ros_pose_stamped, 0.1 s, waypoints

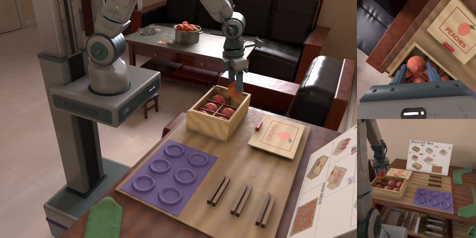R 516 138 913, 14 13 -98, 65 -76 -1, 52. Camera 718 -858 1401, -33 77 -54, 91 41 4
pose: {position: {x: 0.5158, y: 0.1381, z: 0.9133}, orientation: {x: -0.934, y: -0.344, z: -0.088, w: 0.035}}
gripper: {position: 0.0516}

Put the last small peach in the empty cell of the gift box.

pose: {position: {x: 0.5200, y: 0.1417, z: 0.8774}, orientation: {x: -0.934, y: -0.345, z: -0.090, w: 0.035}}
gripper: {position: 0.0500}
